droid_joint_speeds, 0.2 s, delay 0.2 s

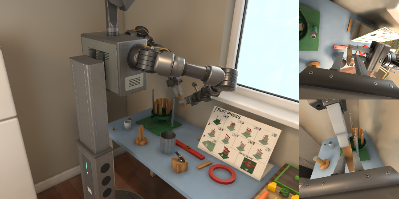R joints 74 45 -111 96 -13 25 -126, 499 -127 1034, 0 86 -51, 100 0 0, 23. L joints 97 3 -121 92 -28 5 2, 499 -94 1075, 0 -51 -86, 0 -86 51, 35. Torso joints 924. Base. Camera -642 -1034 1667, 62 67 -40, 74 -68 1

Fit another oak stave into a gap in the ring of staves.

[0.00, 0.00, 0.00, 0.00, 0.00, 0.00, 0.00, 1.00, 0.00, 0.00, 0.00, 0.00, 0.00, 0.00, 0.00, 1.00, 0.000, 0.000, 0.000, 0.00]
